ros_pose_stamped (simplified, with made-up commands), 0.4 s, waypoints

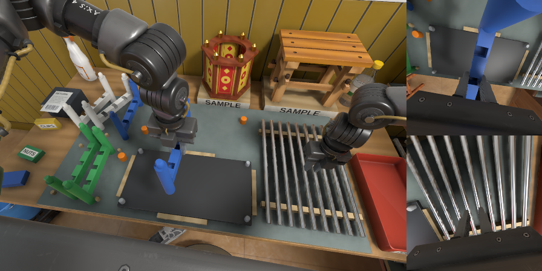R 469 -305 118, 0 0 -100, 1 -100 0, 20. L 398 125 248, 0 -1 -100, -5 -100 1, 24. Base. Head 9 54. Camera 123 11 717, 57 9 -81, 15 -99 0
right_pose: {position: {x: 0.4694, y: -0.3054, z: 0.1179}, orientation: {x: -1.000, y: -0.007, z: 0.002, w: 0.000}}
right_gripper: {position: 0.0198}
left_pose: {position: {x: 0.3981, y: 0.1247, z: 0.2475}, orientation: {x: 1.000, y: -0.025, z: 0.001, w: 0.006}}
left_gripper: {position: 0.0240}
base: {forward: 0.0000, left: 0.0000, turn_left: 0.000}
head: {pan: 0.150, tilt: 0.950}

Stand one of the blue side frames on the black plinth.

right_pose: {position: {x: 0.4692, y: -0.3051, z: 0.1182}, orientation: {x: -1.000, y: -0.007, z: 0.002, w: 0.000}}
left_pose: {position: {x: 0.3939, y: -0.0197, z: 0.2397}, orientation: {x: 1.000, y: -0.004, z: -0.001, w: 0.003}}
left_gripper: {position: 0.0002}
